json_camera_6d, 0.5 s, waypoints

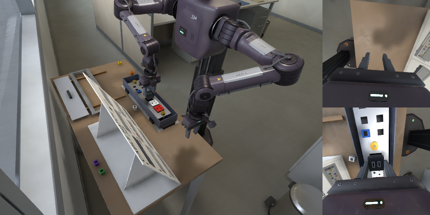R -67 -83 1166, -6 73 69, 83 -34 44, 44. L 143 124 955, -6 72 69, -83 34 -43, 38. Base. Camera 830, 6 -73 -69
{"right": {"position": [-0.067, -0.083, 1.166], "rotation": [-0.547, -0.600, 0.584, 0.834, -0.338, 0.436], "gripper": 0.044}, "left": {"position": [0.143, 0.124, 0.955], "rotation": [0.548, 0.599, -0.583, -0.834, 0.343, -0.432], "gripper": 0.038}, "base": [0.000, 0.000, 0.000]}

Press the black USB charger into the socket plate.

{"right": {"position": [-0.068, -0.079, 1.170], "rotation": [-0.555, -0.595, 0.582, 0.830, -0.352, 0.432], "gripper": 0.034}, "left": {"position": [0.143, 0.123, 0.955], "rotation": [0.548, 0.598, -0.585, -0.834, 0.343, -0.432], "gripper": 0.038}, "base": [0.000, 0.000, 0.000]}
